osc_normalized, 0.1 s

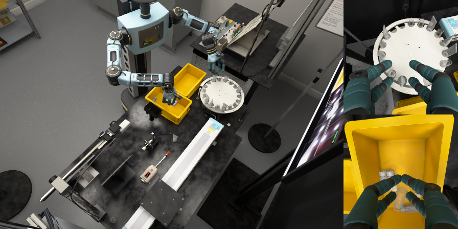R 521 -130 900, 2 13 -99, 29 -95 -12, 0, tips 18 -5 131, 19 8 131, -19 17 130, -19 -16 131. L 566 221 1006, 60 8 -80, 6 -100 -6, 30, tips 19 23 131, 19 -23 131, -19 -23 131, -19 23 131. Base. Camera 1170 -691 2110, -40 35 -85, 60 80 5

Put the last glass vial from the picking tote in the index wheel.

[0.015, 0.039, 0.058, 0.063, 0.027, -0.043, 1.00, 0.000, 0.000, 0.000, 0.000, 0.000, 0.000, 0.000, 0.000, 0.000, 0.000, 0.000, 0.000, -0.020, -0.041, 0.019, -0.014, -0.075, 0.023, 0.46, 0.000, 0.000, 0.000, 0.000, 0.000, 0.000, 0.000, 0.000, 0.000, 0.000, 0.000, 0.000, 0.000, 0.000, 0.000]
